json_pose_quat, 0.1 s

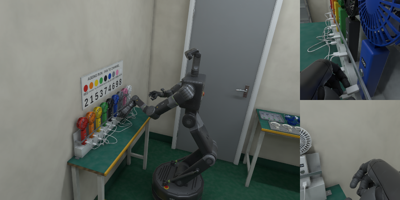R 445 -250 160, 67 33 -67, 67 -66 34, 9, tips 17 30 106, 18 64 108, 6 43 74, -10 40 66, -21 39 59. L 617 134 86, 60 2 -80, 3 -100 0, 8, tips 17 -31 106, 18 -64 108, 7 -44 74, -10 -40 66, -22 -39 59. Base. Camera -188 1802 1023, 27 -88 -38, -95 -32 7
{"right": {"position": [0.445, -0.250, 0.160], "rotation": [0.002, 0.815, 0.410, 0.409], "gripper": 0.009, "thumb": [0.017, 0.030, 0.106], "index": [0.018, 0.064, 0.108], "middle": [0.006, 0.043, 0.074], "ring": [-0.010, 0.040, 0.066], "little": [-0.021, 0.039, 0.059]}, "left": {"position": [0.617, 0.134, 0.086], "rotation": [0.004, -0.949, -0.013, -0.314], "gripper": 0.008, "thumb": [0.017, -0.031, 0.106], "index": [0.018, -0.064, 0.108], "middle": [0.007, -0.044, 0.074], "ring": [-0.010, -0.040, 0.066], "little": [-0.022, -0.039, 0.059]}, "base": [0.000, 0.000, 0.000]}

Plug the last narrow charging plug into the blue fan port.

{"right": {"rotation": [0.003, 0.815, 0.410, 0.409], "thumb": [0.018, 0.030, 0.106], "index": [0.017, 0.064, 0.108], "ring": [-0.010, 0.041, 0.066], "little": [-0.021, 0.039, 0.058]}, "left": {"position": [0.617, 0.135, 0.085], "rotation": [0.008, -0.946, -0.021, -0.324], "gripper": 0.006, "thumb": [0.017, -0.033, 0.106], "index": [0.018, -0.061, 0.108], "little": [-0.021, -0.039, 0.059]}}
